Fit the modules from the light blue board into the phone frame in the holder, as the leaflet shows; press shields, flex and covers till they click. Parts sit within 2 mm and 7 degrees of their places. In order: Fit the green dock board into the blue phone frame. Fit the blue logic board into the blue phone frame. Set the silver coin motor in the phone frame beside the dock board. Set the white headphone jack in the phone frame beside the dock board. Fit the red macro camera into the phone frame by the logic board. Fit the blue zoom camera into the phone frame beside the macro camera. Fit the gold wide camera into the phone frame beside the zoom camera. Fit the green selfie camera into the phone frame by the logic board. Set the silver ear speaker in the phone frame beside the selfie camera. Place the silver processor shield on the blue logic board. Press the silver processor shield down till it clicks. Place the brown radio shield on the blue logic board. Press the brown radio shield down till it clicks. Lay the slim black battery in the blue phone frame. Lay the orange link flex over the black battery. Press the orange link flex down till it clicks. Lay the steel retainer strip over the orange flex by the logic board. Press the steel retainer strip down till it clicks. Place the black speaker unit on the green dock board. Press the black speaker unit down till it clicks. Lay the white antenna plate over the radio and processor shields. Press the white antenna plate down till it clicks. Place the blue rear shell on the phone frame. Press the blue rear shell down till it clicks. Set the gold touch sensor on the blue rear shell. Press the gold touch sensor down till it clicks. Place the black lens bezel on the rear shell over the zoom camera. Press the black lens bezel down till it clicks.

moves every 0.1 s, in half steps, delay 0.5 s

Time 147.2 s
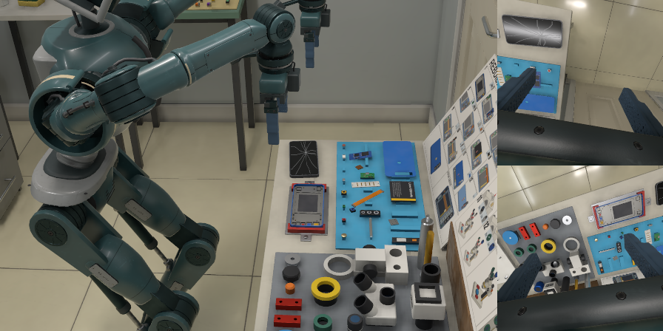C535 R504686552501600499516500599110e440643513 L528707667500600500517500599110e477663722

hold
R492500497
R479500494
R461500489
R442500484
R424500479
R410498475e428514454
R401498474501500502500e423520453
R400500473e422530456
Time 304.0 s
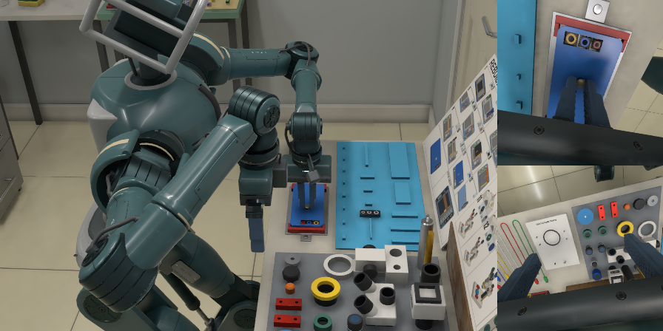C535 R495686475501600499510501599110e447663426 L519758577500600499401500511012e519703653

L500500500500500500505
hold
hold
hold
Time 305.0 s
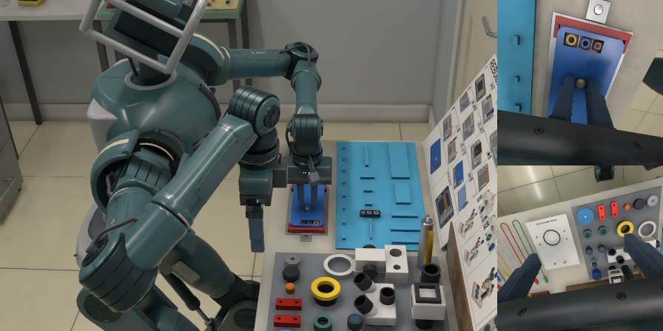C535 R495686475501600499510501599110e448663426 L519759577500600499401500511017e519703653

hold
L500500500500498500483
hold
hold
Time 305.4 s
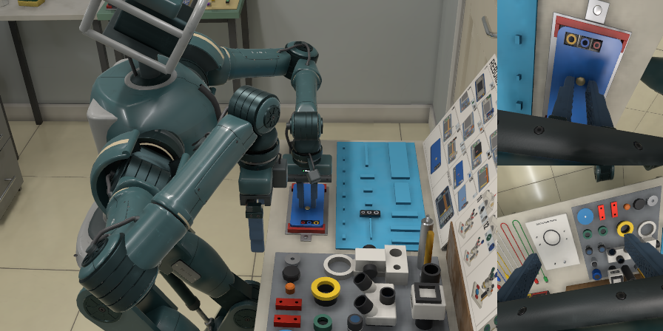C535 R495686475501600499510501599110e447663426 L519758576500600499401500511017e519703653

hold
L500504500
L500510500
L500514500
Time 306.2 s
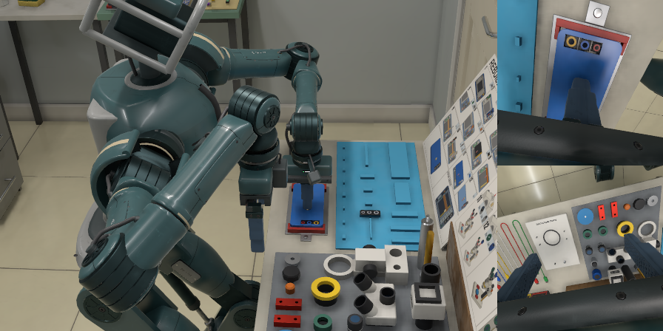C535 R495686475501600499510501599110e448663426 L519759576500600499400500510000e519703653

hold
hold
L500512500
L500502500
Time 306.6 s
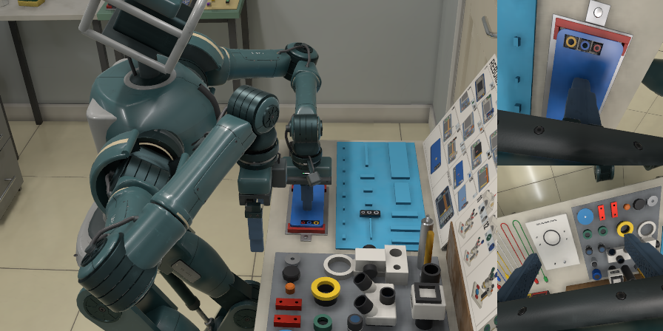C535 R494686476501600499510501599110e447663426 L519759576500600499400500510000e519703653

L499494498
L502488499
L511484498
L523484496500500500540
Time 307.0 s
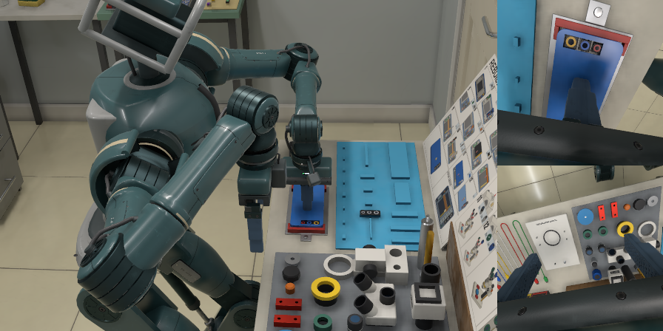C535 R494686475501600499510501599110e447663426 L519759576500600499401500510000e519703652

L537488494500500500540
L553492494500500500540
L567496492499502498540
L576498490499502498537
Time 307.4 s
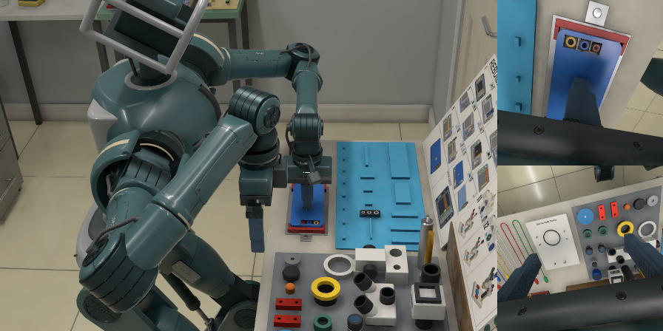C535 R495686475501600499510501599110e448663426 L519758576499600499400499510000e520703652

L580502489
L580506489
L572510491
L559512494
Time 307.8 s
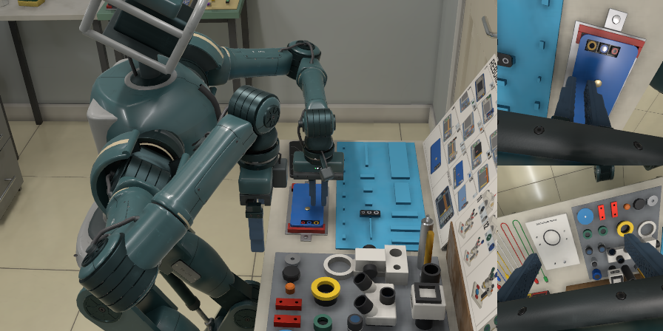C535 R495686475501600499510501599110e448663426 L529755575499600499401499510022e521701650

L541514496
L527514495
L514510498
hold
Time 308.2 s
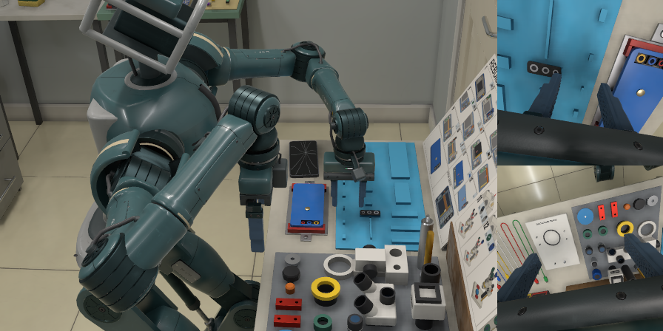C535 R495686475501600499510501599110e447663426 L544756573500600499401500511053e523700646

hold
hold
hold
L500508500
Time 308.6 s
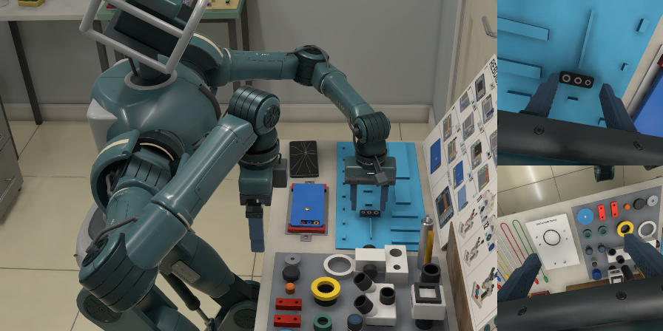C535 R495686475501600499510501599110e448663426 L554759572500600499401500511054e525701642

L500514500
L500512500
L499506498
L499504498
hold
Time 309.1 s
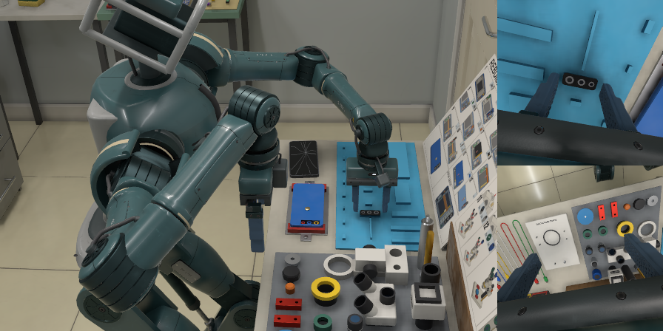C535 R495686475501600499510501599110e448663426 L555759572500600498401500511054e525701642

hold
L500500500500500500497
L500500500500500500496
hold
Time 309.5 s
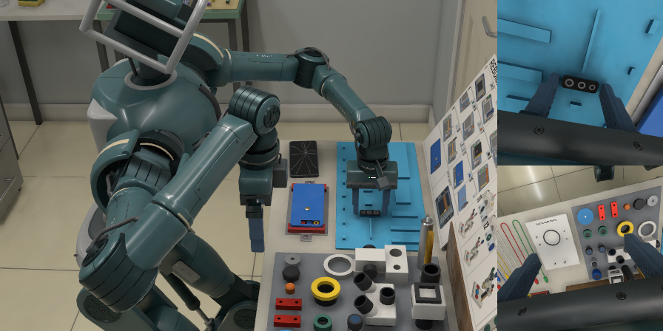C535 R495686475501600499510501599110e448663426 L555761572500600499401500511054e525702642

L500500500500500500497
hold
L500500500500500500497
hold
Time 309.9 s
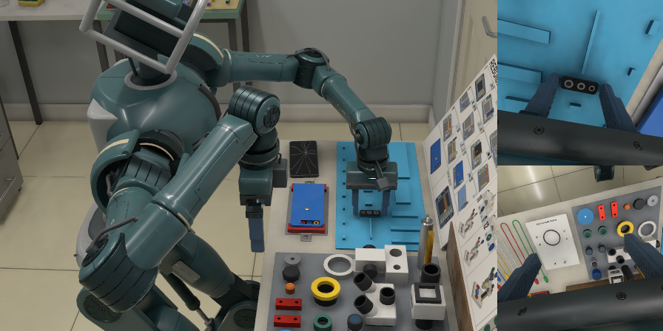C535 R495686475501600499510501599110e447663426 L555761572500600499401500511052e525702642

hold
hold
hold
L500490500
L499482498
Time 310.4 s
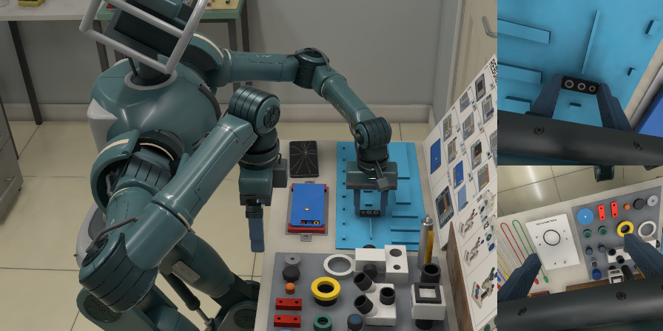C535 R495686475501600499510501599110e447663426 L555761572500600499401500511047e525702642

L490478498
L479480497
L464482492
L450488488e500492506
L436492487
L424496486
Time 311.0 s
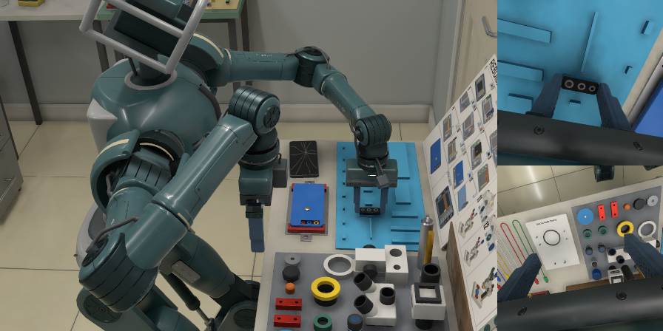C535 R495686475501600499510501599110e448663426 L554759571500600498401500511047e525701642

L420502484
L422504483
L430506483
L441508487
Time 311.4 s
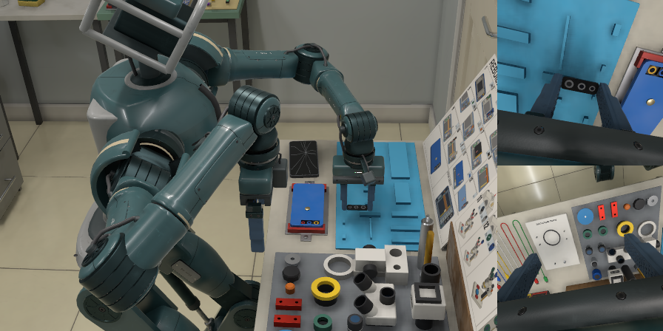C535 R495686475501600499510501599110e447663426 L543755569500600499401501511047e525699643

L458510491
L472510495
L485506497
hold
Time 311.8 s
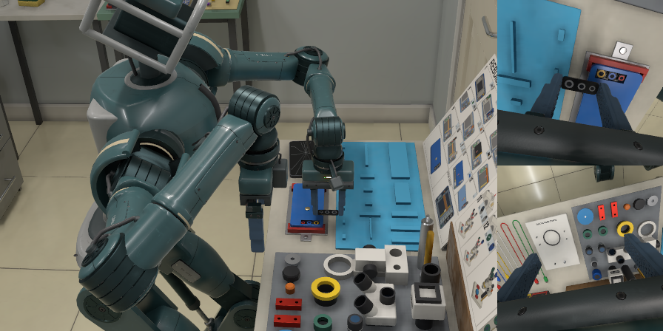C535 R495686475501600499510501599110e447663426 L528756566500600499401500511047e525701642

hold
hold
hold
L502504499
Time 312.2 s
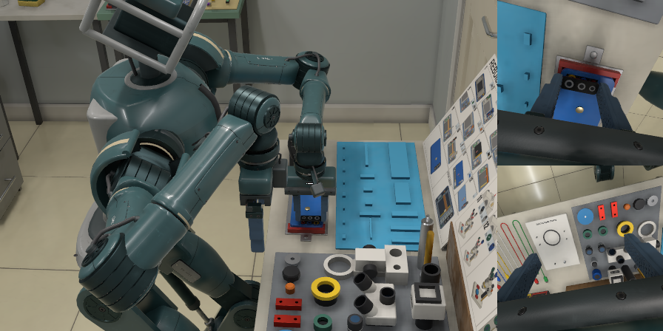C535 R495686475501600499510501599110e447663426 L519758564500600499401500511047e525704640

L502508499
L500510500
L500506500499500498500
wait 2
L500500500500500500505
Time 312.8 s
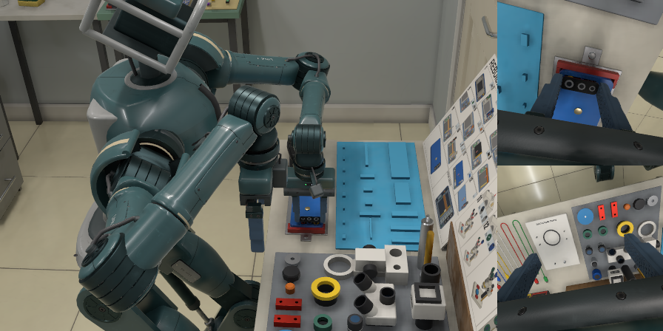C535 R495686475501600499510501599110e447663426 L519759564500600499401500511047e525704640

hold
hold
hold
hold
